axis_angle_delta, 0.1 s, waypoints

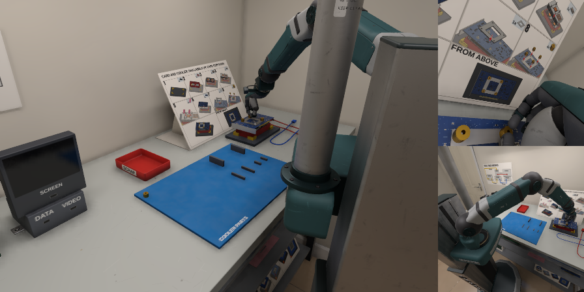R 674 399 68, 0 0 -100, 85 53 0, 2, tips 18 34 106, 18 58 108, 6 44 70. Base. Camera -473 200 478, 87 25 -43, 29 -96 2

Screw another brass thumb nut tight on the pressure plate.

position: 0.1 0.0 0.0; rotation: -0.78 0.53 -0.34 0.3; gripper: 0.7; thumb: -0.5 -0.2 0.0; index: 0.5 0.3 0.0; middle: 0.0 0.0 0.0
base: 0.0 0.0 0.1
